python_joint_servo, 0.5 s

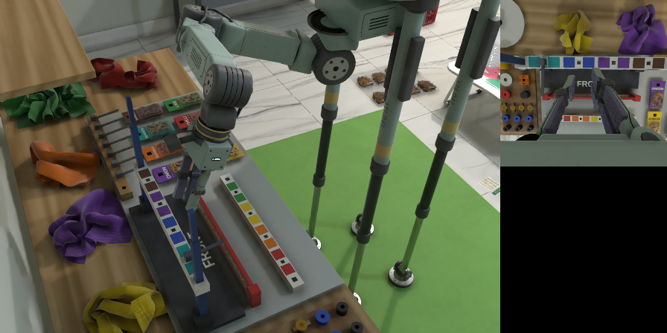R joints 14 110 -77 94 -90 96 78, 722 301 999, 37 2 -93, 4 -100 -1, 26. Torso joints 601. Base. Camera 915 1002 1742, -31 -67 -68, -91 42 0
arm.servo_j([0.251, 1.917, -1.351, 1.638, -1.579, 1.678, 1.367])
arm.gripper.move(0.026)
torso.move(0.601)
base.move(0.000, 0.000, 0.000)

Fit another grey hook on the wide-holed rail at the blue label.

arm.servo_j([0.597, 1.847, -1.260, 1.960, -1.571, 1.664, 1.360])
torso.move(0.600)
